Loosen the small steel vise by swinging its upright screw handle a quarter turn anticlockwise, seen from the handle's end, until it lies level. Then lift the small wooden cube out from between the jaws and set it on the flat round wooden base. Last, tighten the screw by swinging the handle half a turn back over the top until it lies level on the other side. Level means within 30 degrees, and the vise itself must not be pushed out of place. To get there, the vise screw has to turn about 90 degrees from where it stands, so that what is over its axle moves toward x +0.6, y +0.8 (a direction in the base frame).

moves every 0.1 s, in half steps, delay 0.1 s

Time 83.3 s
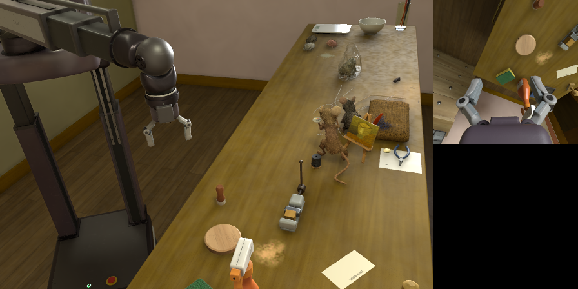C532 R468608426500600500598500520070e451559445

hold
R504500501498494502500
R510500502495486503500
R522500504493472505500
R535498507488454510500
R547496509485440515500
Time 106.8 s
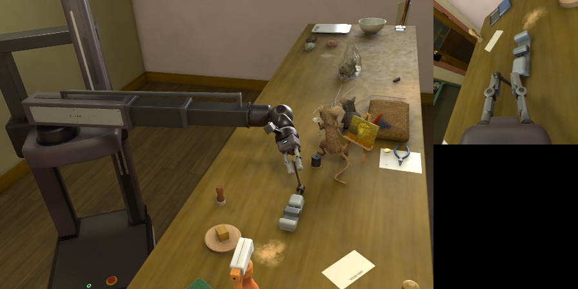C532 R543662465507537408426565520016e514643517

R466526508521522453500
R466534508525524456500
R470536509527526456500
R474536509528528459500
R478536508529526465500
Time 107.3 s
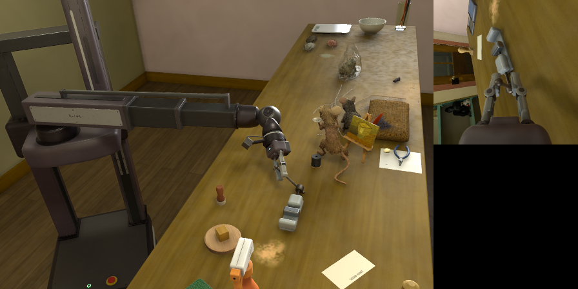C532 R535668467508552415464581546016e507643516

R483532505528522473500
R488524508520518479500
R494512511510512488500
R497504507505506495500
hold
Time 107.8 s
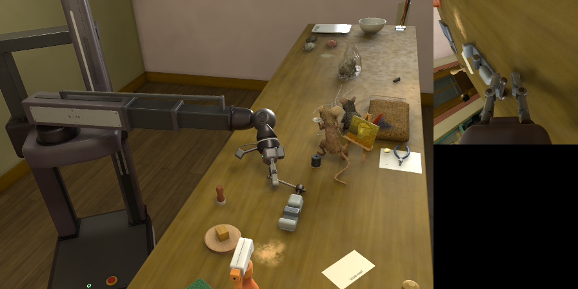C532 R531676470507567426495575566016e504643514

hold
R500490510494500499503
R498480522486500499524
R495468536478498498500
R495460546470498496540
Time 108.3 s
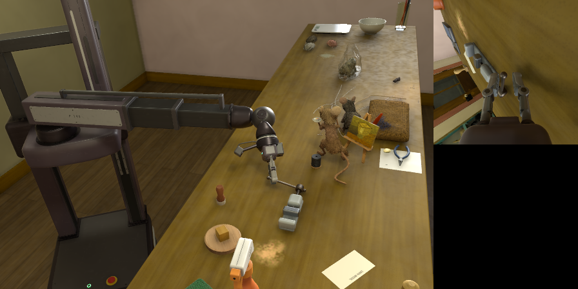C532 R531674473507563423495577563025e503643517

R497454550468500498534
R495456546470502498500
R496468532478500498500
R498478520486500497500
R500490508492500499500
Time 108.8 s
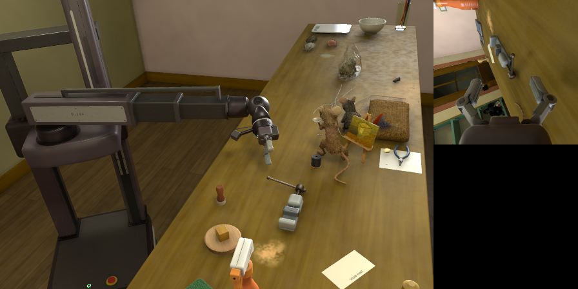C532 R529663485508540409497591540070e501643535

hold
hold
hold
hold
hold
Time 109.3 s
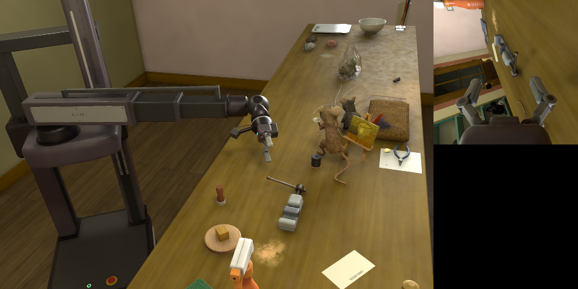C532 R529662486508538408498592538070e501643535

hold
hold
hold
hold
hold
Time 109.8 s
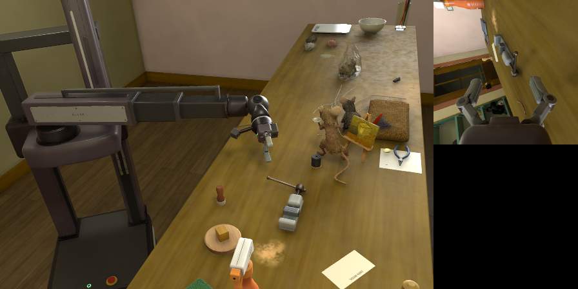C532 R529662486508538408498592538070e501643535

done
